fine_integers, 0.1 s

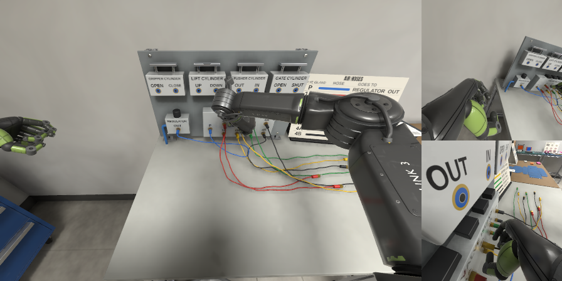R 623 -127 979, 53 12 -84, 0 -99 -13, 15, tips 17 26 106, 17 69 107, 6 43 73, -10 42 63, -22 39 58. L 414 418 1086, 14 -77 -62, -99 -17 -1, 15, tips 17 -25 106, 17 -68 108, 7 -43 74, -10 -40 66, -21 -39 60. Base. Camera 107 2 1344, 76 -1 -65, -2 -100 0
62332,-12726,97904,-28944,512,-8268,1546,1665,2554,10590,1711,6855,10722,596,4346,7318,-1032,4150,6327,-2173,3925,5753,41380,41785,108554,18446,-15625,8963,1545,1710,-2548,10617,1707,-6847,10757,658,-4340,7442,-993,-4004,6584,-2146,-3878,5958,0,0,0

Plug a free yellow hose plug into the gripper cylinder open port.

60445,-13031,99807,-28803,-555,-8406,1532,1655,2601,10555,1712,6763,10722,650,4315,7456,-1032,4150,6527,-2102,3879,5934,42905,37711,108071,18455,-15940,8720,1546,1705,-2543,10617,1707,-6902,10753,659,-4341,7368,-999,-4004,6538,-2124,-3874,5965,9,8,0
